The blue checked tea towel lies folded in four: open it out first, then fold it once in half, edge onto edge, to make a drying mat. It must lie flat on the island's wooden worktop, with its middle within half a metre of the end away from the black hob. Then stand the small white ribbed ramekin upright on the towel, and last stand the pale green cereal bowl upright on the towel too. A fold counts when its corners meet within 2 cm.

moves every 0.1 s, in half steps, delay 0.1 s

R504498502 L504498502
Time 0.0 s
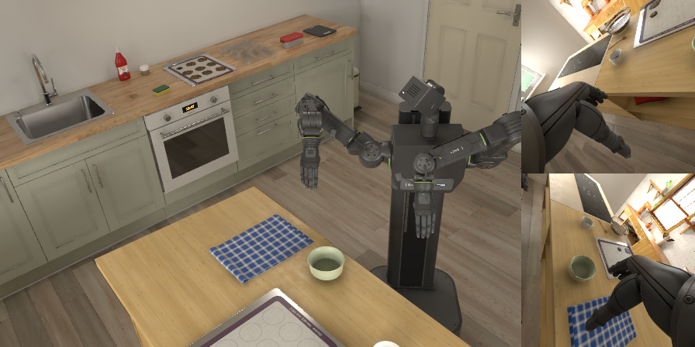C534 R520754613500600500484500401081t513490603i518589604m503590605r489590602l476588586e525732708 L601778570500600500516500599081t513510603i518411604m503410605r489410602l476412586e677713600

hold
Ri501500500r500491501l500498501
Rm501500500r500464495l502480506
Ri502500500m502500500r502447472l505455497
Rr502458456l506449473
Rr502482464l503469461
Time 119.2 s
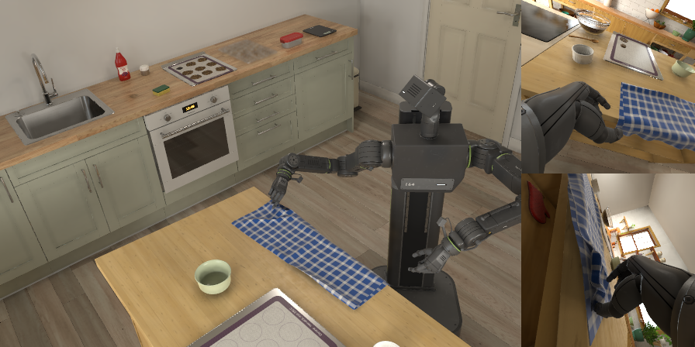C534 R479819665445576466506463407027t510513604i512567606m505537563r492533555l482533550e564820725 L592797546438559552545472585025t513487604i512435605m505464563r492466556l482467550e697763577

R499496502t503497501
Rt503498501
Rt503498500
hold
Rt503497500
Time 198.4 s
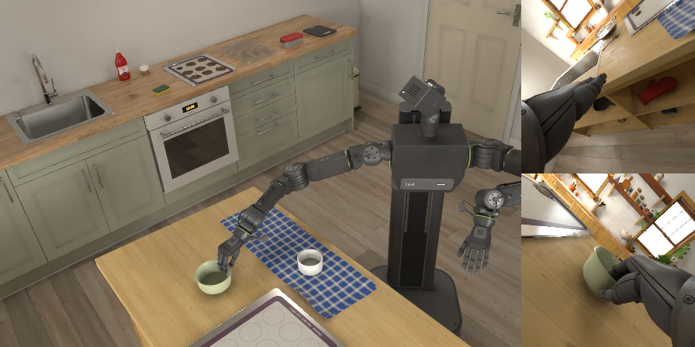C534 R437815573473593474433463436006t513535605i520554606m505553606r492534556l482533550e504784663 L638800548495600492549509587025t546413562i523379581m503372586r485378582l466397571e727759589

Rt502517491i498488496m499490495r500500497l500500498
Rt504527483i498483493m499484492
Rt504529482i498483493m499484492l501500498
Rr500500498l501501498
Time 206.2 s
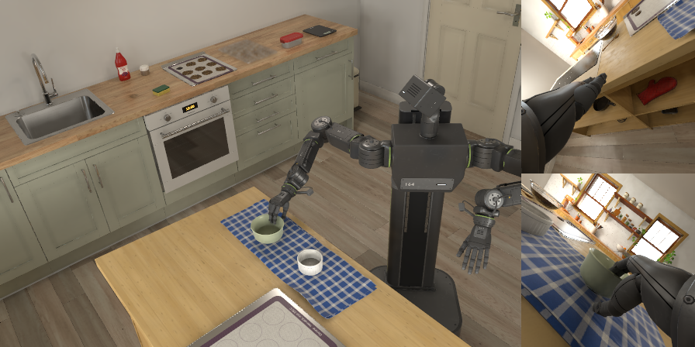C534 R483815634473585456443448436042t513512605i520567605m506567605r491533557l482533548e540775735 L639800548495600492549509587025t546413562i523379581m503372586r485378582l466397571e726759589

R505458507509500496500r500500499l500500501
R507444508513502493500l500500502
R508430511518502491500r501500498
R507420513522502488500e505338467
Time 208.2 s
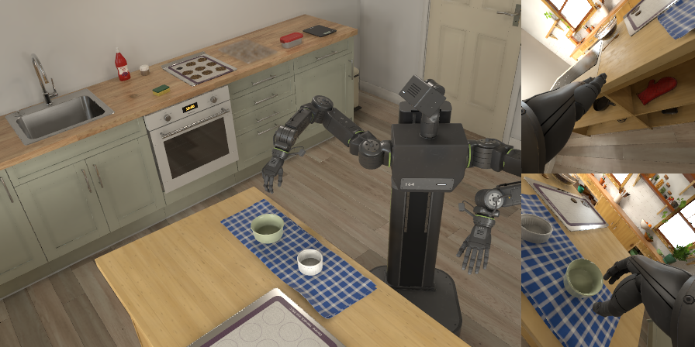C534 R483780642494600493437491423042t513512605i520567605m506567605r492534556l482533550e536746728 L638800548495600492549509587025t546413562i523379581m503372586r485378582l466397571e726759589

hold
hold
hold
hold
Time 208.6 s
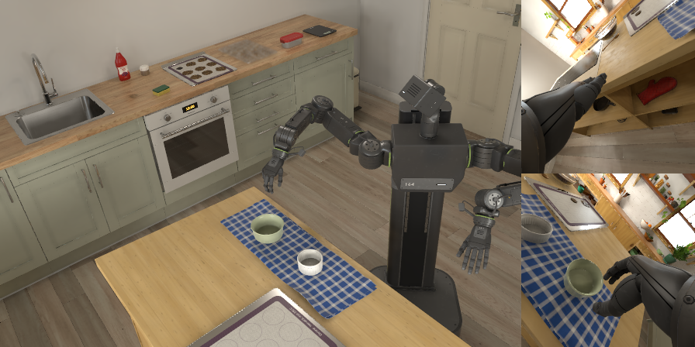C534 R483780642494600493437491423042t513512605i520567605m506567605r492534556l482533550e536746728 L638800548495600492549509587025t546413562i523379581m503372586r485378582l466397571e726759589

done
